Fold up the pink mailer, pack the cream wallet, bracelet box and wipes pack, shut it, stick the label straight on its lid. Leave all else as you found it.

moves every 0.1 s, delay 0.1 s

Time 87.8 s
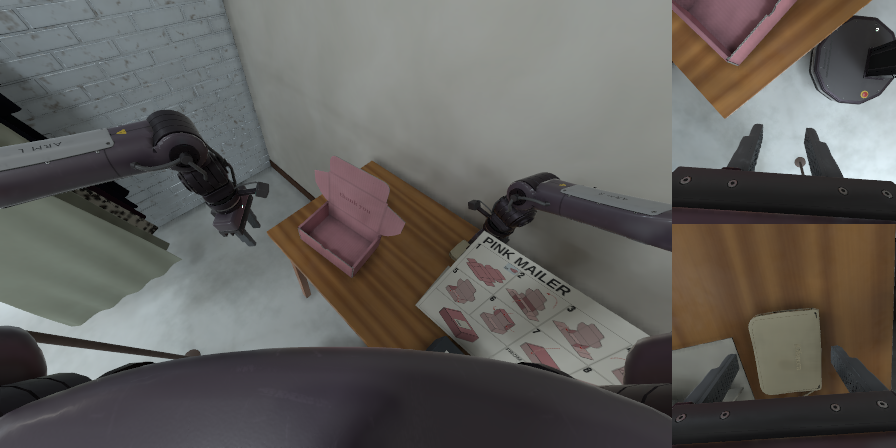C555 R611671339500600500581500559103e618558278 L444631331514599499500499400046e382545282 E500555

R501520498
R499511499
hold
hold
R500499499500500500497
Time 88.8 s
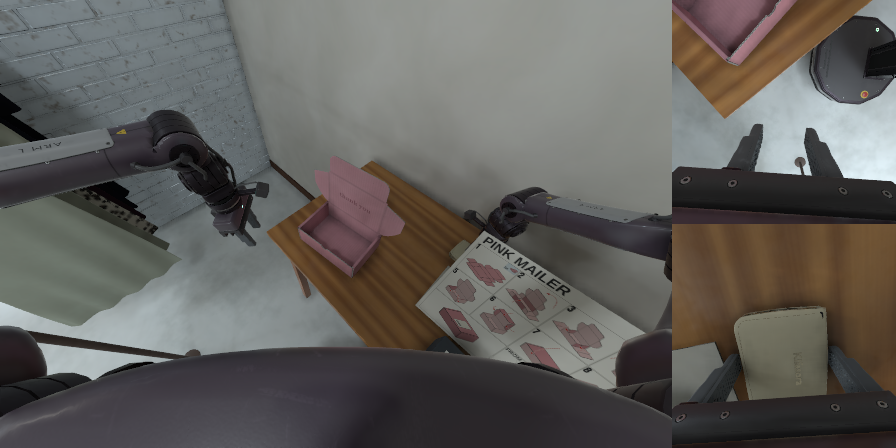C555 R613680338500600500580500559097e616563280 L444631331514599499500499400046e382545282 E500555

hold
R500499498500500499497
hold
R499499499500500500497
hold
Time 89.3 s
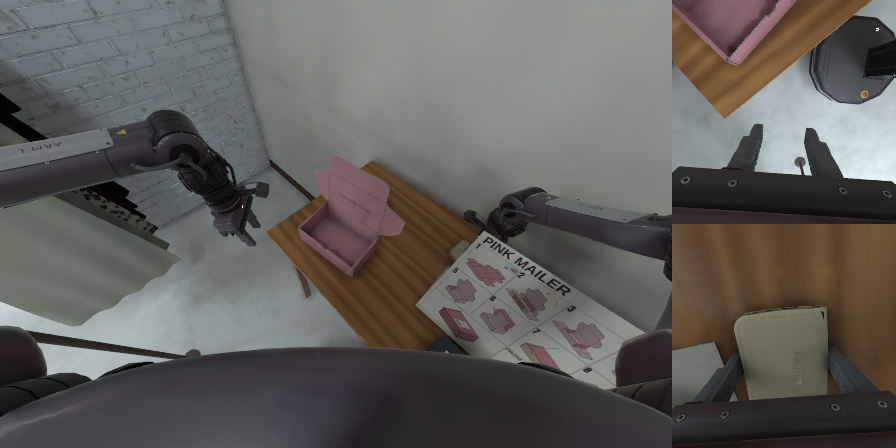C555 R613680338500600500580500559091e616563280 L444631331514599499500499400046e382545282 E500555

R499499499500500500497
hold
R500499499501500500497
R500499499501500500497
R500499499500500500497
R500499499500500500497
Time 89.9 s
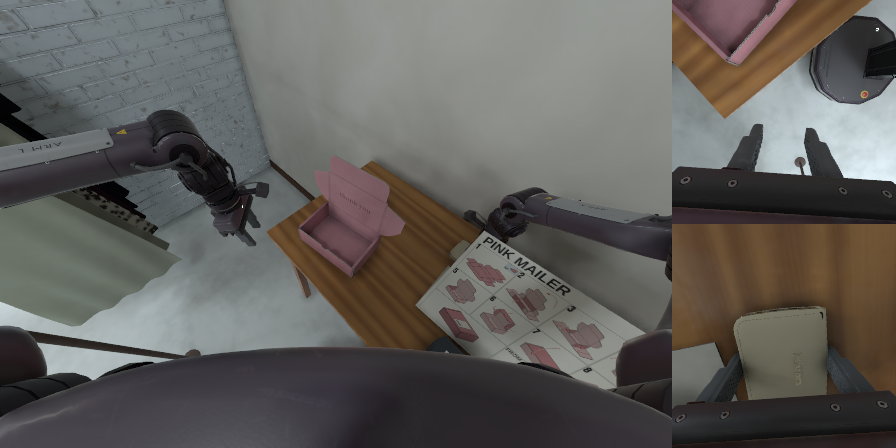C555 R613680338500600500580500559088e616563280 L444631331514599499500499400046e382545282 E500555

R499499499500500500497
R499499499500500500497
R499496499500500500497
R499484499500500500497
R498470501500500500497
R491463510501500500497e501484501
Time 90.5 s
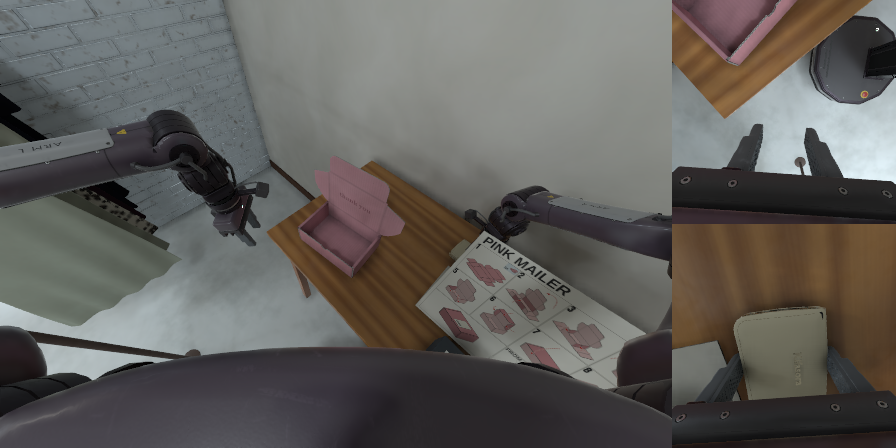C555 R612678338500600500580500559088e617561279 L444631331514599499500499400046e382544282 E500555

R483462518501500501500e495484509
R476462525
R472463528501500501500
R469463526502500502500
R468462520
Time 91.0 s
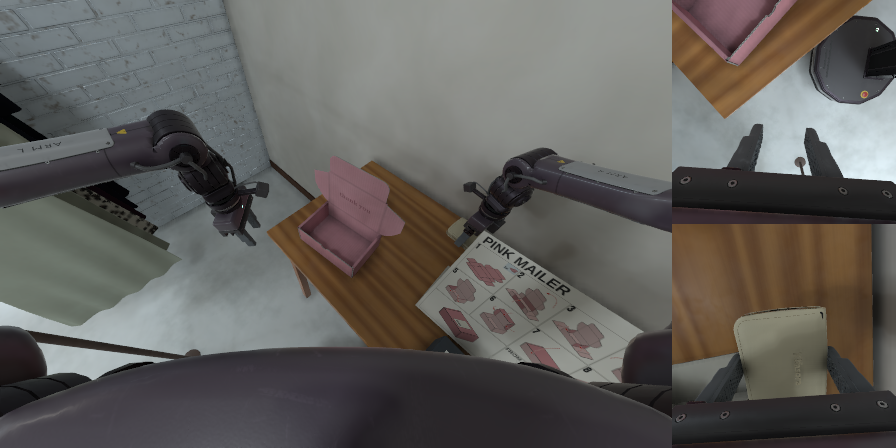C555 R603658349498600502580500559088e615553282 L444631331514599499500499400046e382544282 E500555

R466461513501500501500
R464461508502499501500
R462463500502499501500
R461464492501498501500e497484501
R461467483501497501497e498482499
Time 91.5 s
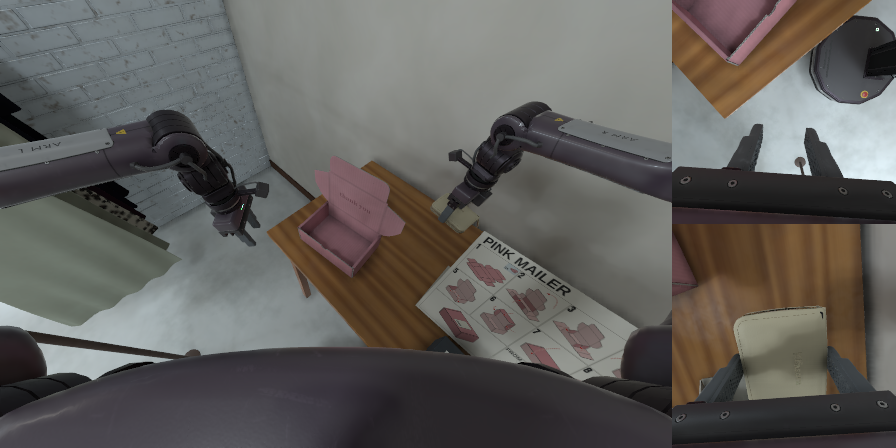C555 R584637356496600505580500560088e612547286 L444631331514599499500499400046e382544282 E500555

R461471477501497500500e498481498
R461476471501497500500e497478497
R461480468500497500500e497482498
R461484467500497500500e494484501
R460488466499496500500e491483504
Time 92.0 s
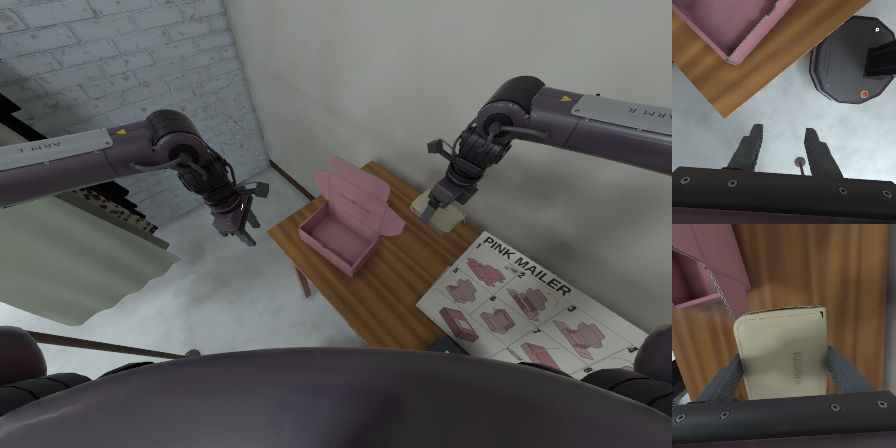C555 R562622343496600507576499564088e612536283 L444630331514599499500499400046e382544282 E500555

R458493467499496500500e487488510
R456498469499496500500e483494516
R455505474498495499500e476496523
R454513481498494499500e468499529
R456521493499495498500e461504533
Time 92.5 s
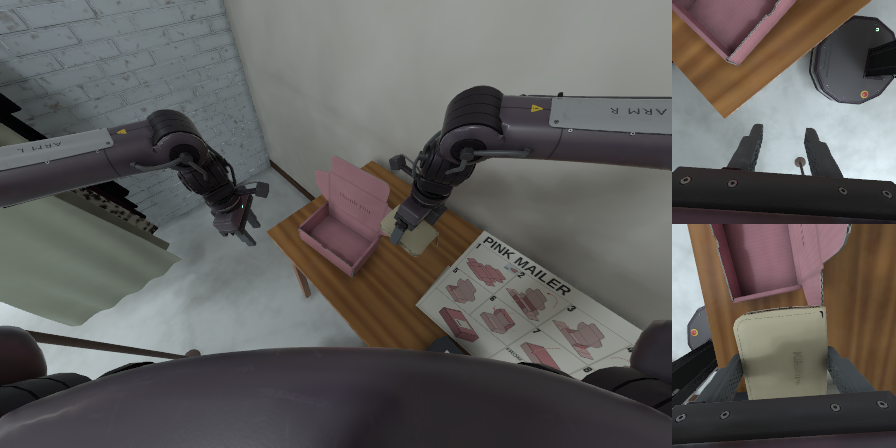C555 R539620327496600505571499570088e604530290 L444630331514599499500499400046e382544282 E500555

R459527506500495498500e456509533
R464530518500496498500e456514529
R470530527500497499500e457517524
R474530532500498500500e459520520
R476530533500499500500e461524517
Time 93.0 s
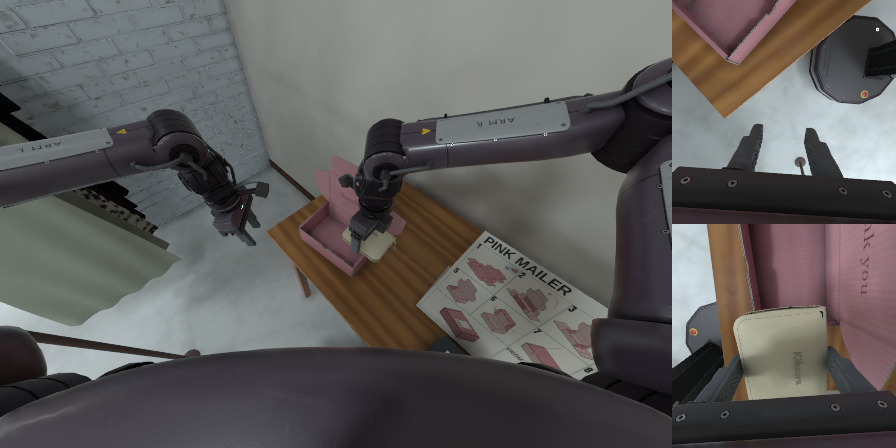C555 R518635332500600503565498576088e581535306 L445631331514599499500499400046e383544282 E500555

R477530534499499500500e461528514
R478530534e460526510
R482533530499499501500
R487535524
R494537513
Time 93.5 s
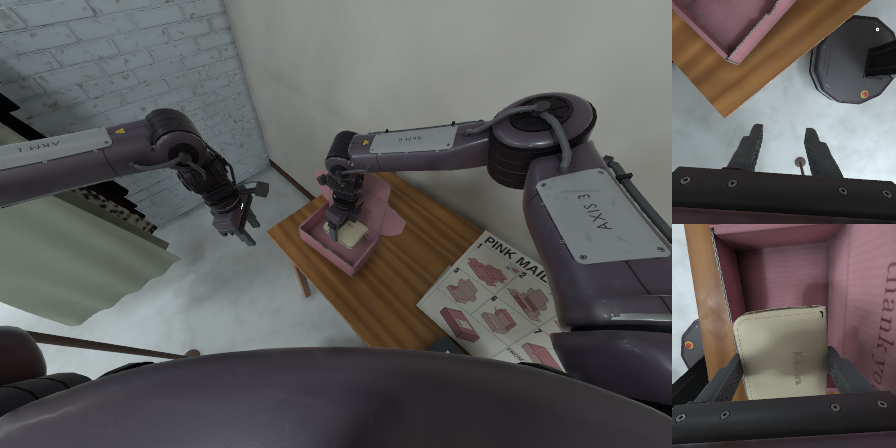C555 R504652350500600500563500577088e559549312 L445630330514599499500499400046e383544282 E500555

R500538505
R504539501501500500497
R503536499500500500497
R502527499500500500497e485519496
R501517499501500500511e489511497
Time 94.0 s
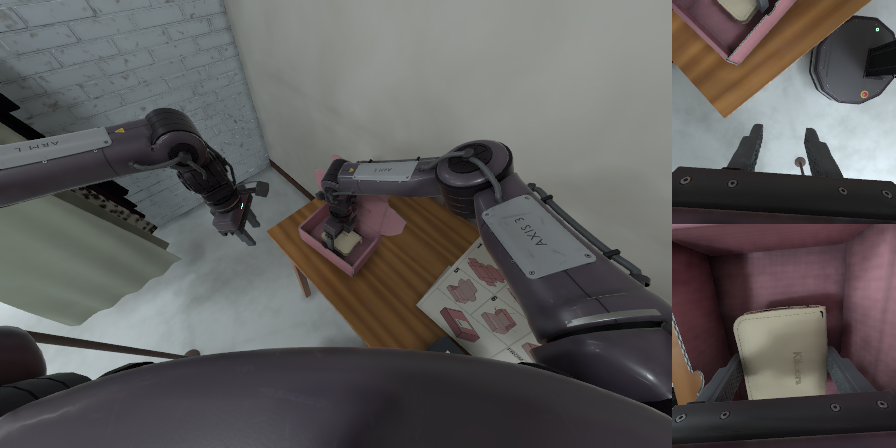C555 R502674354500600499563500578088e549564312 L445630330514599499500499400046e383544282 E500555

R501508499
hold
hold
hold
hold
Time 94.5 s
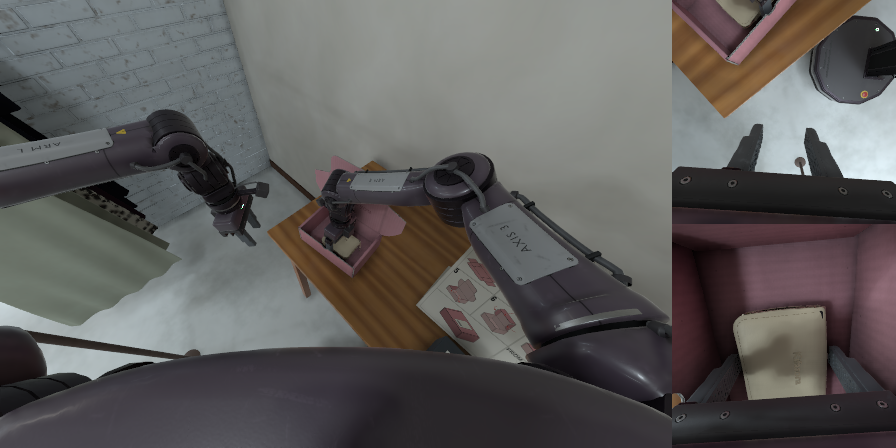C555 R502679354500600500563500578099e548567311 L445631331514599499500499400046e383544282 E500555

hold
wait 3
R503499498
hold
R502499499
hold
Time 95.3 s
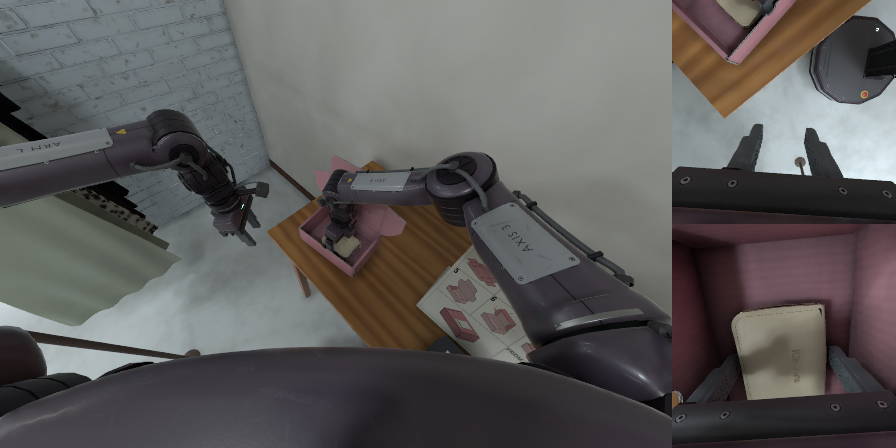C555 R503679354500600500563500578099e548567311 L445631331514599499500499400046e383544282 E500555

hold
R501480499
R501461498
R502454496
R505457491499501500500
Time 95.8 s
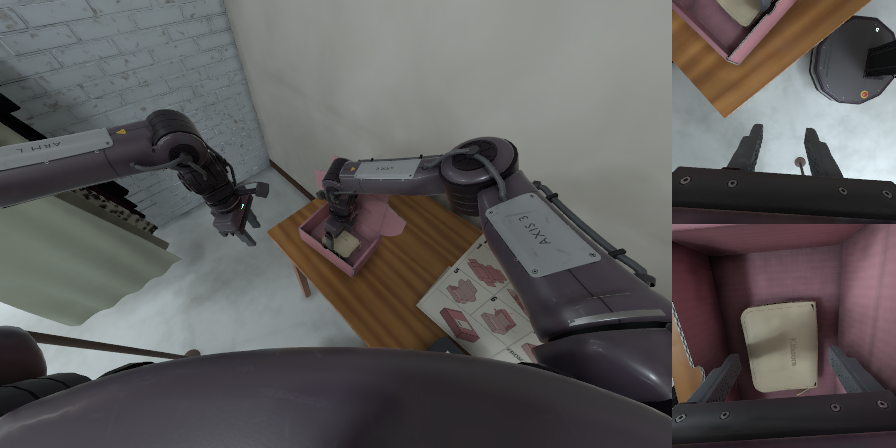C555 R503669354500600500563500578099e552562312 L445631330514599499500499400046e383544282 E500555

R509460482498507500500e520474500
R512465472496512500500
R516472463495515500500
R520478456494517500500
R523482454493517501500
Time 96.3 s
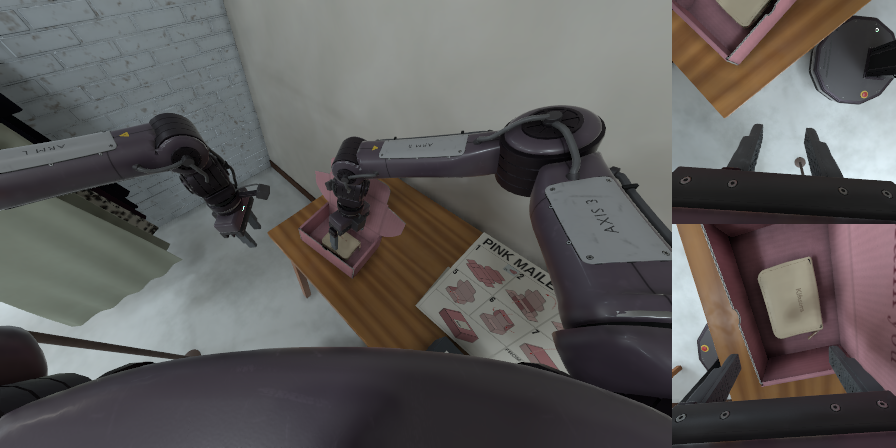C555 R509651340500600495577504564099e566550312 L445632331514599499500499400046e383545282 E500555

R525486455492517503500e544498487
R526491455492516506500e549501481
R526494456492516507500e551505477
R528495458491516508500
R529497458491515508500
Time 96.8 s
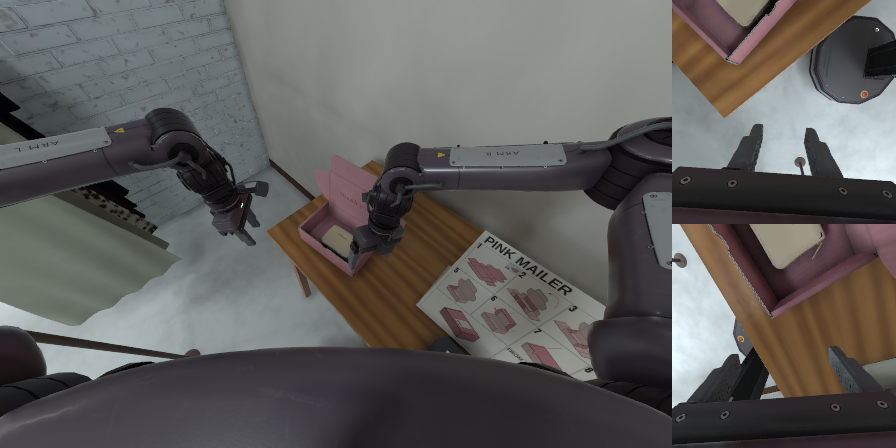C555 R522644316487598483592518536099e592549303 L445630331514599499500499400046e383545282 E500555

R530499458492514508500
R531498460493514507500
R534499460494514506500
R536500459494514506500
R537500459495514506500
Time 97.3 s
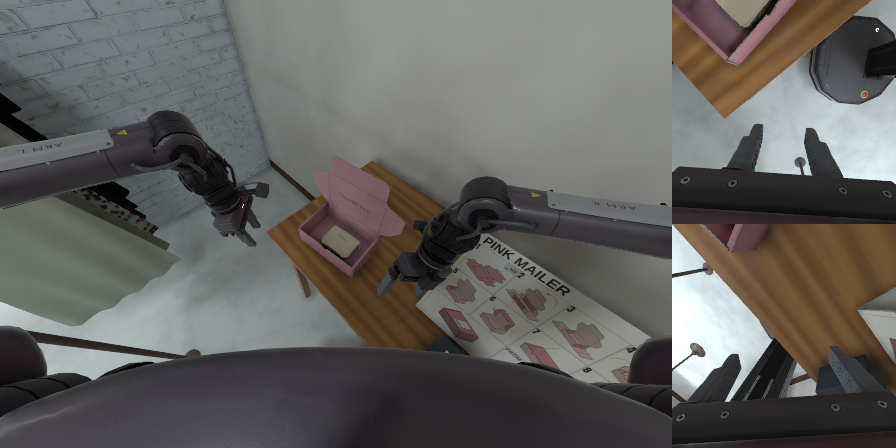C555 R540643294468592477594534506099e619554277 L444631331514599499500499400046e382545282 E500555

R538500460495514506500
R538501461495514506500
R537502461495513505500e503503423
R537503461496511504500e493502426
R537504462498510503500e488500431
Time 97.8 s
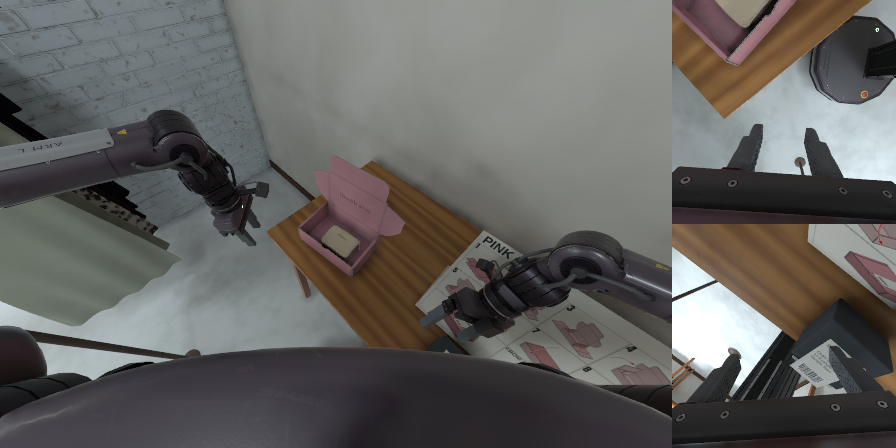C555 R560643273452585479587544479099e629555233 L444630331514599499500499400046e382544283 E500555

R537507462500507502500e484493441
R538509461501505501500e481483454
R538509461502504500500e481478461
R538509462502504499500
R538510462502504499500
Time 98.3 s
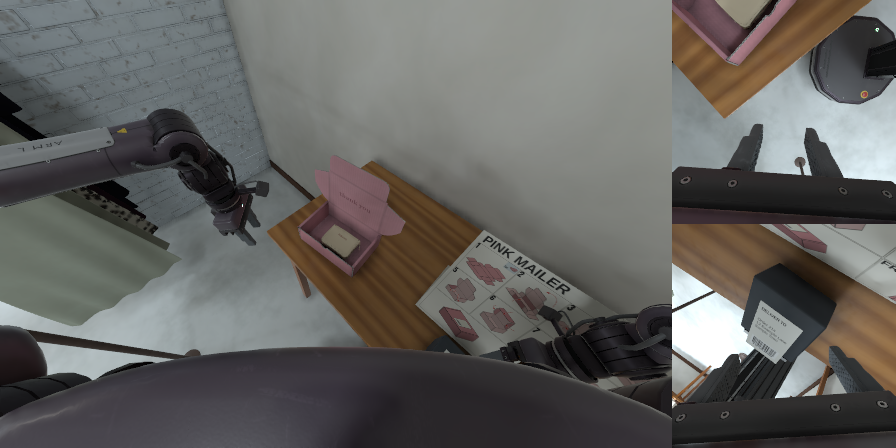C555 R582648252447584487583547469099e620549201 L444630331514599499500499400046e382545283 E500555

R537511462502504500500
R537510462503504500500
R538510462503504500500e490491488
R538510462502504500500e495498495
R540510465502504499500
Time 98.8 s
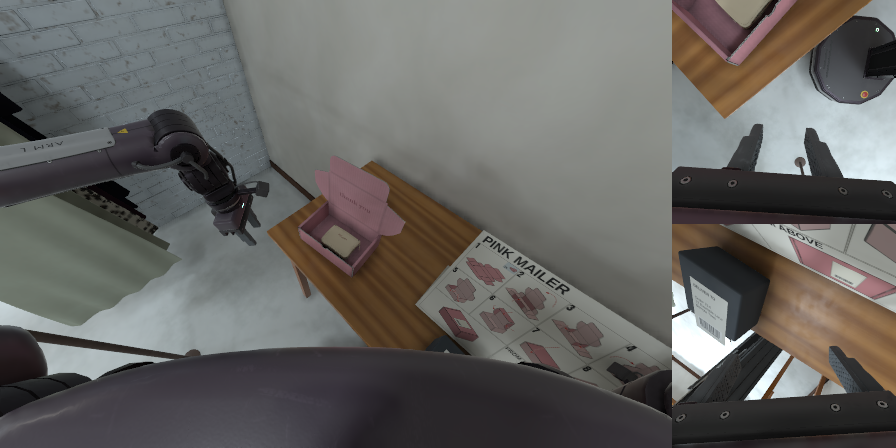C555 R603654231446584495580549465099e612542191 L444631332514599499500499400046e382545283 E500555

R543511468501505497500
R546511472500505495500
R549511476498505493500
R552511480497506491500
R553511484497506489500
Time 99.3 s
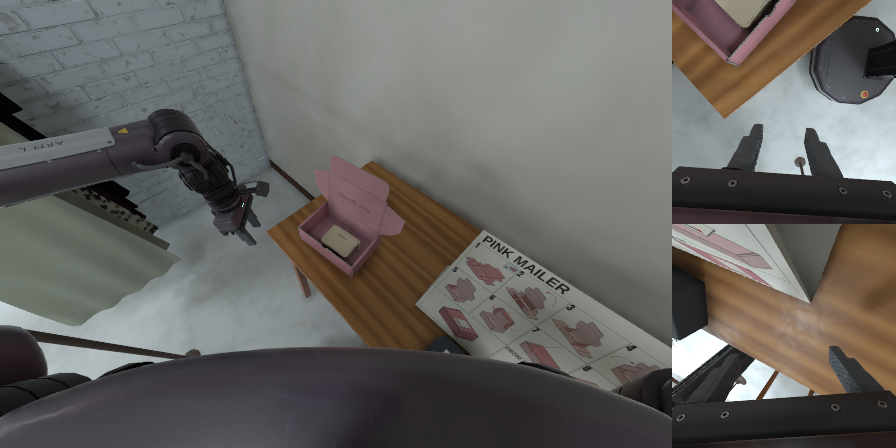C555 R629660216453588500580543457099e614542194 L444630332514599499500499400046e382545283 E500555

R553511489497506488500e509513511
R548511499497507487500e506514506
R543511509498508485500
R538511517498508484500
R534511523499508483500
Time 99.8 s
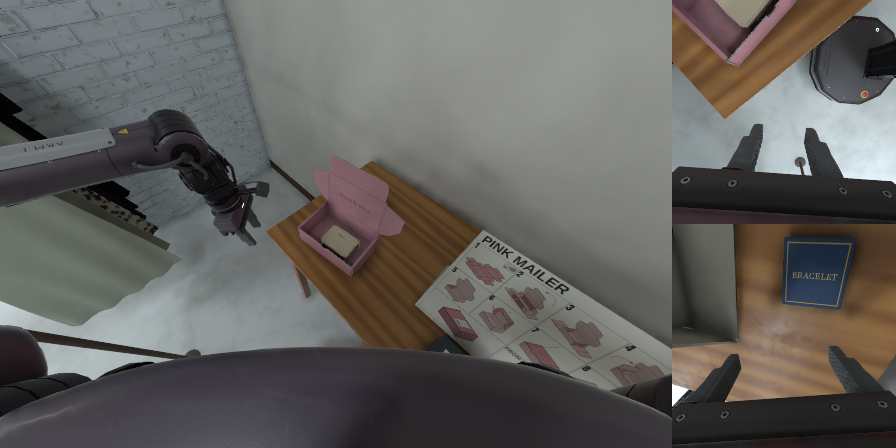C555 R656667215475597500581521445099e618548199 L444631332514599499500499400046e382545283 E500555

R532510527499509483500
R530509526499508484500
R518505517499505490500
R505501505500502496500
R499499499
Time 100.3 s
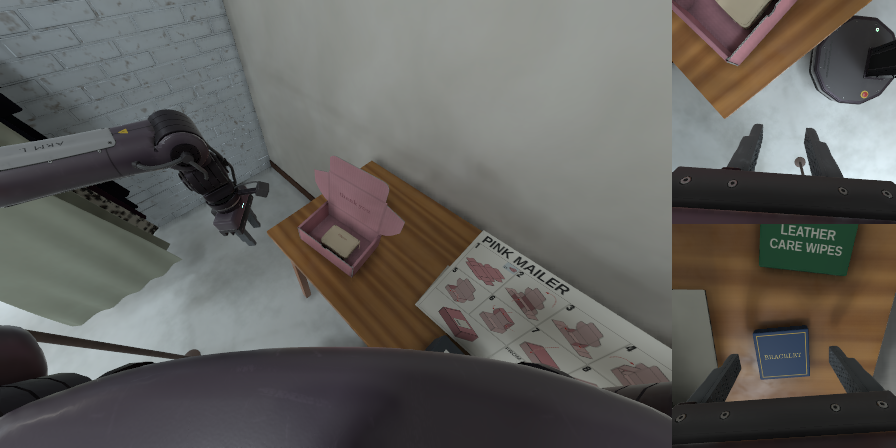C555 R670671227500600500575500434099e619553200 L444631331514599499500499400046e382545283 E500555

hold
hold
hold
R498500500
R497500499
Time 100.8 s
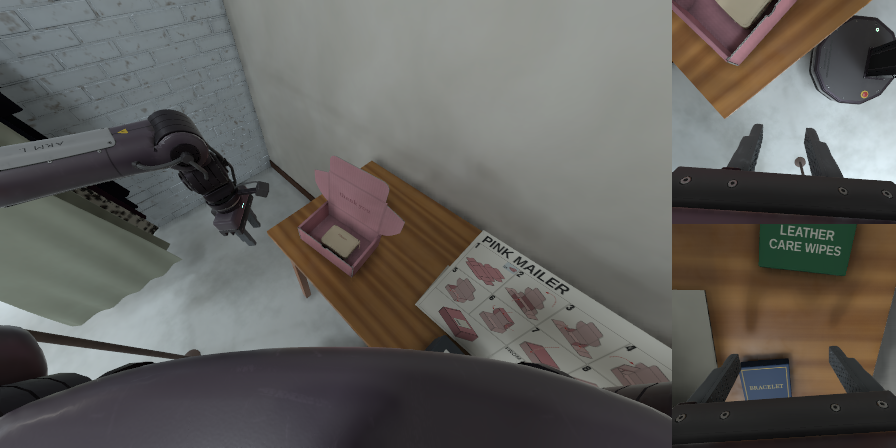C555 R670671227500600500575500434099e619553200 L444631332514599499500499400046e382545283 E500555

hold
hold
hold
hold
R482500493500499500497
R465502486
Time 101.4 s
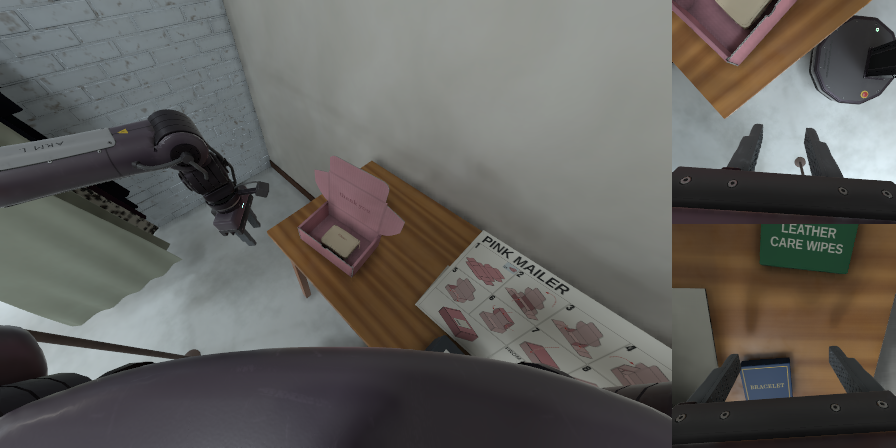C555 R669672227500600500575500434099e619553200 L444631332514599499500499400046e382545283 E500555

R464506485
R472512488
R485518493500501500497
R495521499
R500513500
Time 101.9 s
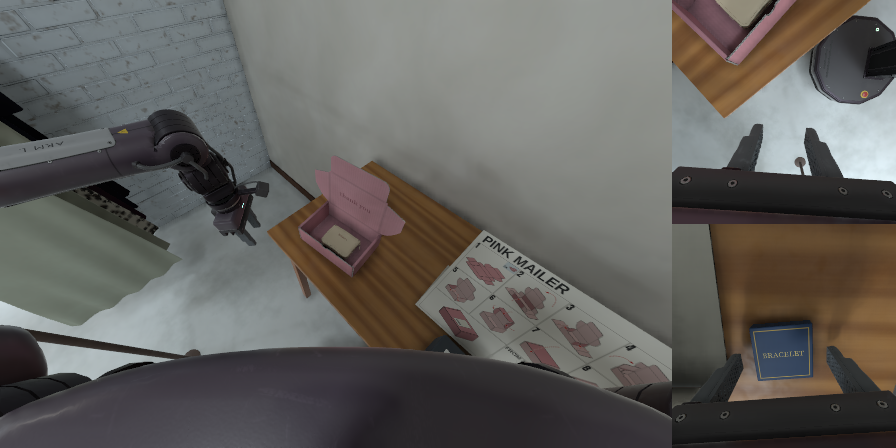C555 R655677221501600500576500435094e613553192 L444631332514599499500499400046e383545284 E500555

hold
R498499498
R498499499500500500497
R499499499
R500499499500500500497
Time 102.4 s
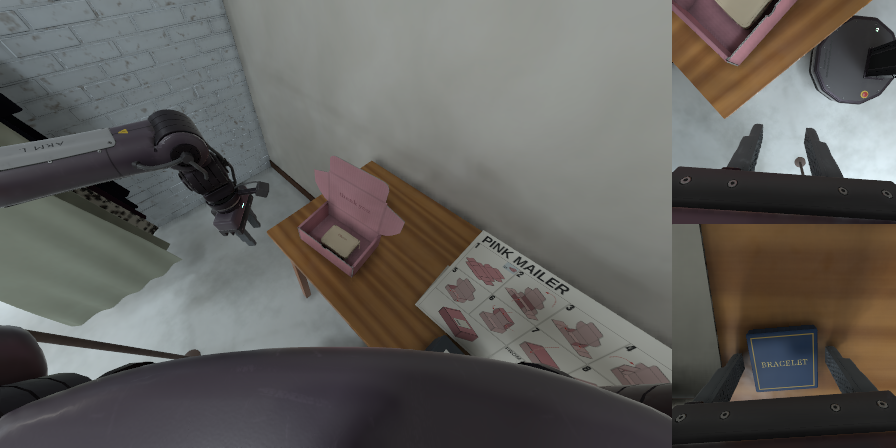C555 R655681221500600500575500434091e614555193 L444631332514599499500499400046e382545283 E500555

hold
R499499499500500500497
hold
R499499499500500500497
hold
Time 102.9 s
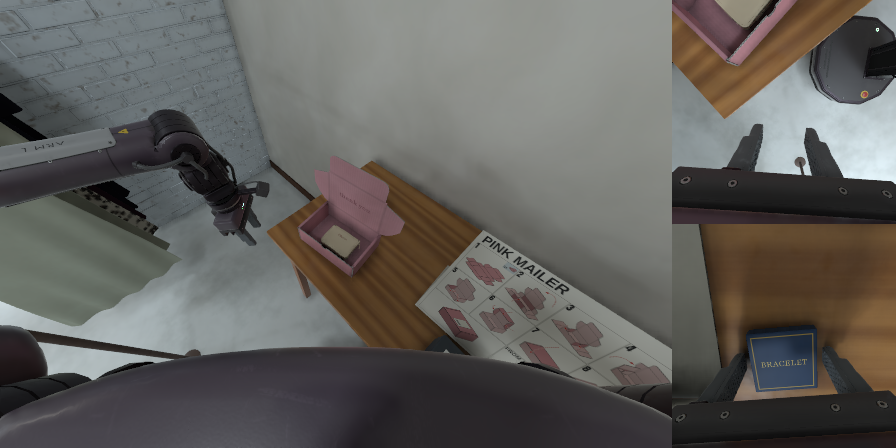C555 R655681221500600500575500434085e614555192 L444631332514599499500499400046e382545283 E500555

R499500500500500500497
hold
R500499499500500500497
hold
R499499499501499500497
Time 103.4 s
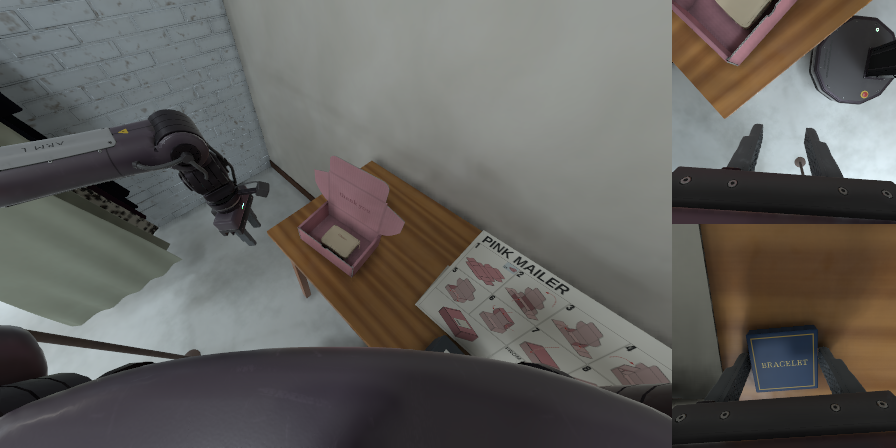C555 R655681221500600499575500434076e614555193 L444631332514599499500499400046e382545283 E500555

hold
R499499499500500500497
hold
R499499499500500500497
hold
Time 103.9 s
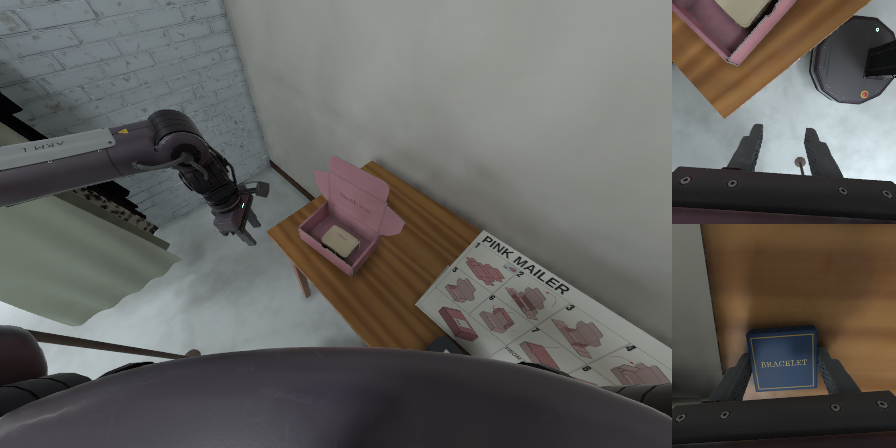C555 R655681221500600500576500435070e614555193 L444631332514599499500499400046e382545283 E500555

R499499499500500500497
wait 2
R496487495500499502500e496494494
R493476491501498504500
R488476486501495509500
R483480484501492514500
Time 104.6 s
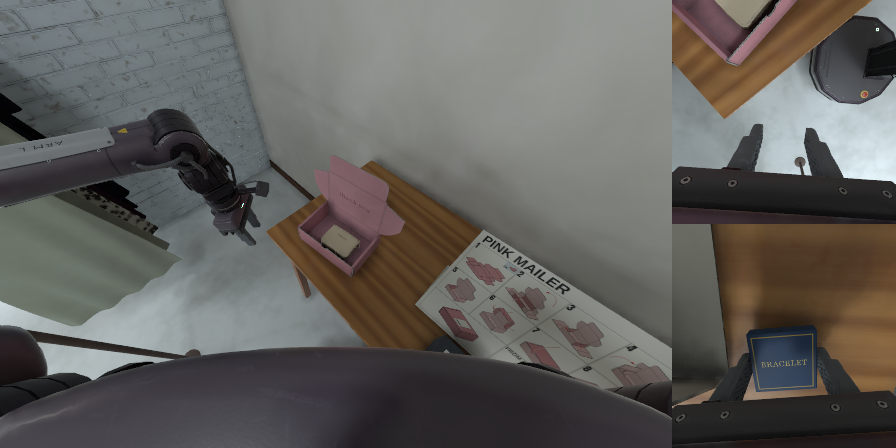C555 R653674218495600500577504437069e612551190 L444630332514599499500499400046e382544283 E500555

R481484486502490516500
R479485488502490516500
R470484493502491515500
R460482500502492514500
R452482508502493513500
